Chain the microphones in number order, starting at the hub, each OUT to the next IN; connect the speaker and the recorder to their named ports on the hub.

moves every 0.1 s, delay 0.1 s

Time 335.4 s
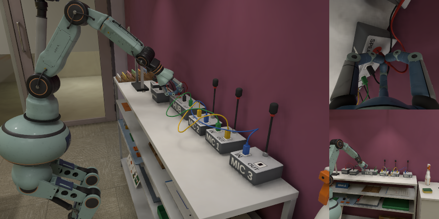C521 R520586546566574512571433520006t500492630i511505633m488505633e406493538

R500500500499500507500
R500500500499500508500i493497496m508498496
R500500500498500508500
R500501499498500508500
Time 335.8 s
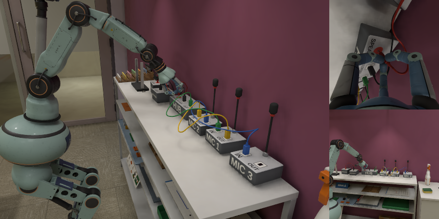C521 R520586546558581511578441521005t500492630i511504633m488504633e407494538

R499502500498500508500i492498495
R500503500499500506500t500501500
R500503500499500504500t500502500i491497495m509497495
R500503500499500503500t500502499i490497494m510497494
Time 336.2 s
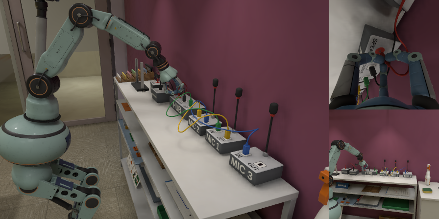C521 R520586545550586509583450522005t500492630i511504633m489504633e410496538

R500503500t500502499i489496493m510496493
Rt500502499m511496493
hold
hold
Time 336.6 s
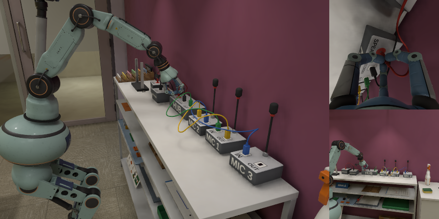C521 R520587545548587508584451523005t500493630i511504633m488504633e411496538

R500501501t500501500i491497495m509497495
Ri492497495m508498495
R500500500t500497501i495499497m504500497
Rt500490502i502504498m498504498
Rt500486502i507506499m493506499
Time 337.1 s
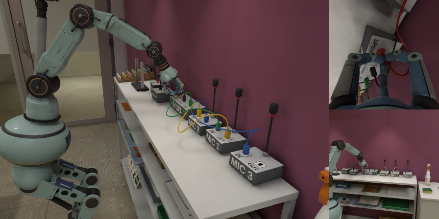C521 R520587545548587508584452523005t500492630i511504633m488504633e411496538

Ri508507499m493506500
Ri507505501m493505501
Ri503502501m495504501
Rm496503500
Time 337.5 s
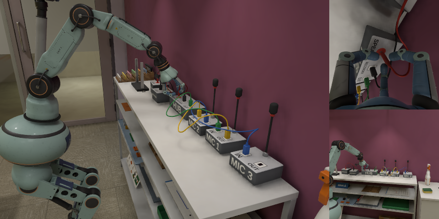C521 R520587545548587508584452523026t500479632i518511632m482510632e411496538

Rm497502500
R500499500
R500498500m500500501
R500497500
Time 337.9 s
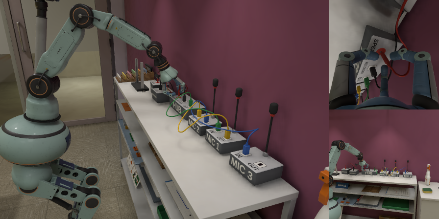C521 R520587545548587508584451523030t500478632i519511633m478513632e411496538

R501497500500500501500m501499501
R502496501499500506500m501498500
R503496501498500513500m502498500
R503495500497500516500
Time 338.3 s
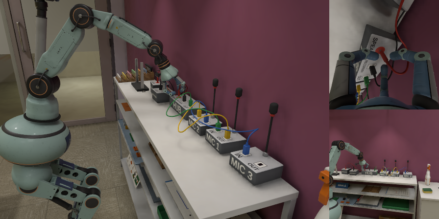C521 R520585545545589508586455523029t500478632i519511633m479512633e412497538

R503496500497500517500m502500499
R503495500497500518500
R504496500496499518500
R503497500497499515500
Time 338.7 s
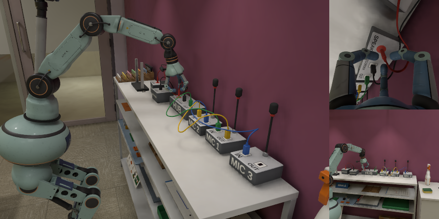C521 R520583545520598504595479524028t500478632i519511633m481511632e422506539

R502497500498500512500
R501498500498500508500
hold
Rm500500501
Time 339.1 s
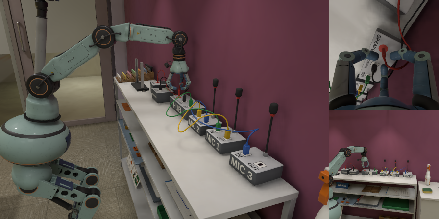C521 R521582545502600500597498525027t500478632i519511633m481511632e433519539

hold
hold
R500500500m499501500
Rt500505500i495497500m505498500
hold
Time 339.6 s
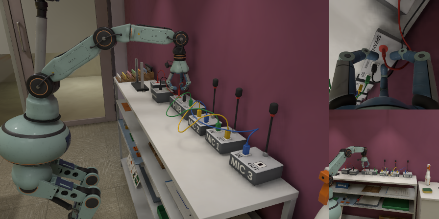C521 R521582545502600500597498525027t500479632i519511633m481511633e433520539

R500500499m505497500
Rt500504500i495497499m505497499
Ri495497500m505497500
Rt500504500
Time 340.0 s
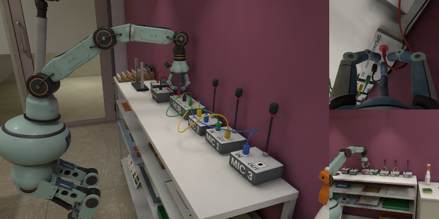C521 R521582545502600500597498525014t500485632i513508633m488507632e433519539

Rt500504500i496497500m504498500
Rt500504500i495497500m505497500
Rt500504500i495497500
Rt500505500i495497500m504497500
